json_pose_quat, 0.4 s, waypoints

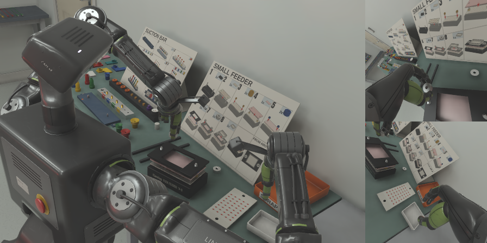R 382 -327 963, 1 1 -100, 90 43 1, 40, tips 15 19 124, 23 74 125, 6 74 125, -10 40 66, -21 40 59. L 426 37 945, 0 1 -100, -80 -60 -1, 20, tips 15 -29 124, 24 -63 125, 6 -65 126, -10 -43 56, -22 -42 51. Base. Camera -315 -624 1563, 66 56 -50, 67 -74 5
{"right": {"position": [0.382, -0.327, 0.963], "rotation": [0.001, 0.534, 0.845, 0.004], "gripper": 0.040, "thumb": [0.015, 0.019, 0.124], "index": [0.023, 0.074, 0.125], "middle": [0.006, 0.074, 0.125], "ring": [-0.010, 0.040, 0.066], "little": [-0.021, 0.040, 0.059]}, "left": {"position": [0.426, 0.037, 0.945], "rotation": [0.004, -0.893, 0.449, 0.002], "gripper": 0.020, "thumb": [0.015, -0.029, 0.124], "index": [0.024, -0.063, 0.125], "middle": [0.006, -0.065, 0.126], "ring": [-0.010, -0.043, 0.056], "little": [-0.022, -0.042, 0.051]}, "base": [0.000, 0.000, 0.000]}

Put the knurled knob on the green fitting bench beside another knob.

{"right": {"index": [0.023, 0.075, 0.125], "ring": [-0.010, 0.040, 0.065], "little": [-0.022, 0.040, 0.059]}, "left": {"position": [0.459, 0.022, 0.944], "rotation": [0.004, -0.641, 0.767, 0.002], "gripper": 0.006, "thumb": [0.016, -0.038, 0.122], "index": [0.023, -0.058, 0.124], "middle": [0.006, -0.060, 0.123], "ring": [-0.010, -0.044, 0.056], "little": [-0.021, -0.042, 0.051]}}
